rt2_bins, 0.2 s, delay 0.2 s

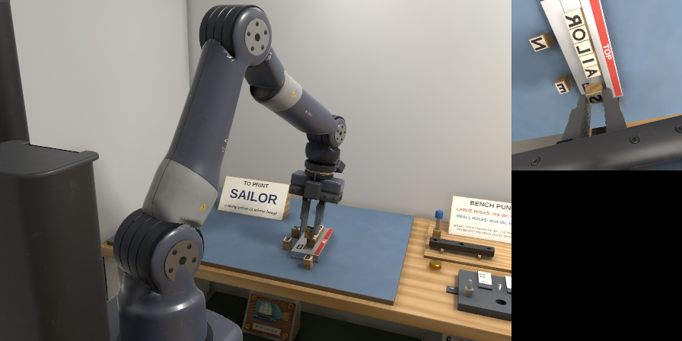R 452 -121 80, -14 8 -99, 5 -99 -9, 19. Base. Camera -502 -433 537, 86 40 -31, 43 -90 0

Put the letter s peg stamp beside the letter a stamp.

0 128 128 123 128 128 128 255 128 128 128
